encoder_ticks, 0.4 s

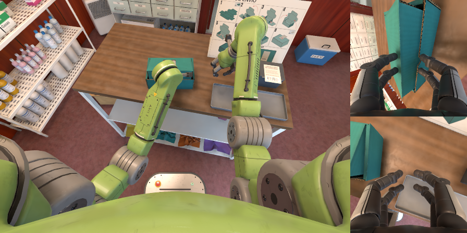R joints 4 -2 83 40 51 -129 124, 604 -214 112, 30 6 -95, 17 -99 -1, 22, tips 19 -19 146, 18 19 146, -18 18 146, -18 -19 147. L joints -28 -14 59 82 13 -104 55, 585 24 107, 70 1 -71, -71 0 -70, 46, tips 18 31 146, 18 -31 146, -18 -32 147, -18 31 147. Torso joints 625. Base. Head 0 63. Camera 96 -1 632, 45 0 -89, 0 -100 0
2095,2021,2990,2499,2629,585,3459,22,19,-19,146,18,19,146,-18,18,146,-18,-19,147,1729,1890,2719,2975,2197,866,2671,46,18,31,146,18,-31,146,-18,-32,147,-18,31,147,625,0,0,2048,2048,2764

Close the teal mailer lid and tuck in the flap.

2095,2020,2992,2500,2630,584,3460,22,18,-20,147,18,19,147,-18,19,146,-18,-20,147,1760,1955,2782,2826,2375,674,2753,43,19,30,147,18,-28,146,-18,-29,146,-18,30,147,625,0,0,2048,2048,2764
